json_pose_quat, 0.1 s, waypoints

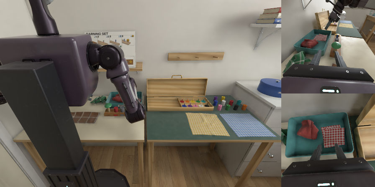R 507 -224 934, 53 0 -85, 0 -100 0, 44. L 429 82 949, 20 -92 -34, -98 -19 -7, 44. Base. Camera -483 -365 1482, 88 3 -48, 2 -100 -2
{"right": {"position": [0.507, -0.224, 0.934], "rotation": [0.001, 0.962, 0.001, 0.275], "gripper": 0.044}, "left": {"position": [0.429, 0.082, 0.949], "rotation": [0.344, 0.619, -0.534, 0.460], "gripper": 0.044}, "base": [0.000, 0.000, 0.000]}

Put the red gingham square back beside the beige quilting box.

{"right": {"position": [0.544, -0.228, 0.909], "rotation": [-0.002, 0.962, -0.004, 0.274], "gripper": 0.040}, "left": {"position": [0.430, 0.082, 0.949], "rotation": [0.344, 0.621, -0.536, 0.457]}}
